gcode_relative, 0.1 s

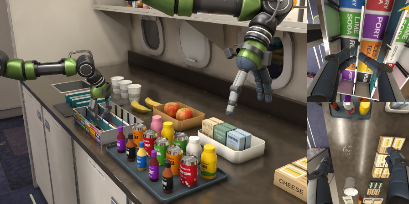R 501 -733 305, 0 0 -100, 100 0 0, 126, tips 0 -75 146, 12 74 147, -12 74 147. L 509 -2 54, -11 1 -99, 98 -15 -11, 0, tips 0 8 144, 12 -8 146, -12 -8 146. Base. Camera -192 -1174 579, 62 72 -32, 76 -65 -1

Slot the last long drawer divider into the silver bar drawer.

T2 G91 G1 X-0.1 Y0.0 Z3.2 A0.0 B0.0 C0.0 S2.5
T2 M100 (thumb) 0.0 1.2 -0.2
T2 M100 (index) 0.0 -1.1 0.1
T2 M100 (middle) 0.0 -1.1 0.1
